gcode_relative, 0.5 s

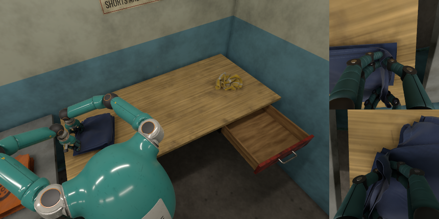R 612 45 865, 24 3 -97, -11 -99 -5, 0, tips 0 -1 143, 12 16 145, -12 17 145. L 490 105 867, 10 -6 -99, 52 85 0, 0, tips 0 3 144, 12 -11 145, -12 -9 147. Base. Camera -412 8 1871, 55 -39 -73, -64 -76 -8

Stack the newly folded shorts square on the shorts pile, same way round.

T1 G91 G1 X0.8 Y1.8 Z-4.1
T2 G91 G1 X0.8 Y1.5 Z-3.6
